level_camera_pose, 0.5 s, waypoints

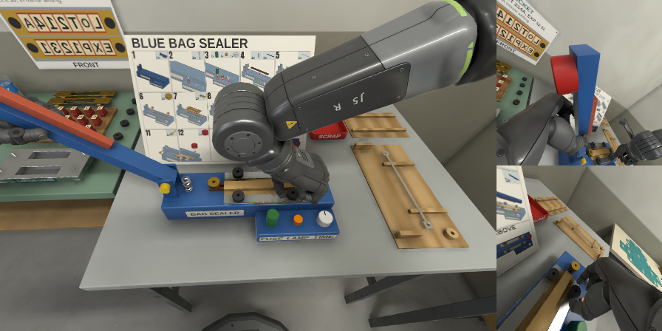R 96 359 232, 0 100 0, 99 0 15, 17, tips 15 25 124, 15 70 125, 6 43 73, -10 40 65, -22 40 57. L -291 204 246, 98 17 4, 4 0 -100, 16, tips 15 -24 124, 15 -66 126, 6 -45 62, -10 -43 55, -22 -41 51. Base. Head -4 40. Camera 447, 1 77 64, 100 -2 0
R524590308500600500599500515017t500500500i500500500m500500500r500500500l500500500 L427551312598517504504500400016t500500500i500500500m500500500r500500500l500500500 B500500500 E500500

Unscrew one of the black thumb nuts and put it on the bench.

R524590308500600500548500413018t500501500i500499500m500500501r500500501l501499503 L428551312598517504504500400001t503485497i502515496
